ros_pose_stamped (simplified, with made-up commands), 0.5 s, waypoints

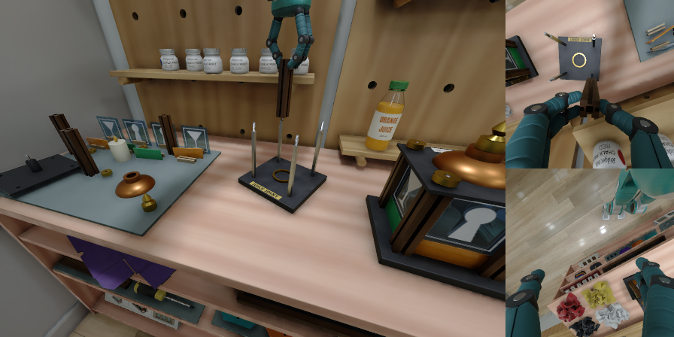R 270 -327 386, 0 0 -100, 0 100 0, 126, tips 0 -75 146, 12 74 147, -12 74 147. L 595 370 299, 0 -4 -100, -4 100 -4, 20, tips 0 19 145, 12 -18 146, -12 -18 146. Base. Head 45 32. Camera 172 63 318, 60 60 -53, 71 -71 0
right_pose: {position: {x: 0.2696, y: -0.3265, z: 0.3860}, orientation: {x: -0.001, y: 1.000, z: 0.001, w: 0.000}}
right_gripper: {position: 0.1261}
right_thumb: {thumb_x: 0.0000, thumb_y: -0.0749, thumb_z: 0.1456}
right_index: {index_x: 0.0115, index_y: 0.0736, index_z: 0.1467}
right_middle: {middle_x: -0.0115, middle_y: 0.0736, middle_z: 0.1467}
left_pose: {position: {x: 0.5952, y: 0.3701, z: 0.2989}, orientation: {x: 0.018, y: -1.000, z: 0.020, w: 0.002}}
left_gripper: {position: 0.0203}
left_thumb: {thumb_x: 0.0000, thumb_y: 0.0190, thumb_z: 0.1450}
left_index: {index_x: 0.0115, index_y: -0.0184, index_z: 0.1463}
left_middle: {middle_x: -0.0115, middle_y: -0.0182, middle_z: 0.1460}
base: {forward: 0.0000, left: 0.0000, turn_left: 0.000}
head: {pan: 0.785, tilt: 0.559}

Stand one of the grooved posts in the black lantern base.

right_pose: {position: {x: 0.2695, y: -0.3265, z: 0.3861}, orientation: {x: -0.001, y: 1.000, z: 0.001, w: 0.000}}
left_pose: {position: {x: 0.5950, y: 0.3701, z: 0.2086}, orientation: {x: 0.018, y: -1.000, z: 0.020, w: 0.001}}
left_gripper: {position: 0.0055}
left_thumb: {thumb_x: 0.0000, thumb_y: 0.0071, thumb_z: 0.1409}
left_index: {index_x: 0.0115, index_y: -0.0093, index_z: 0.1429}
left_middle: {middle_x: -0.0115, middle_y: -0.0093, middle_z: 0.1429}
base: {forward: 0.0000, left: 0.0001, turn_left: 0.000}
head: {pan: 0.783, tilt: 0.559}
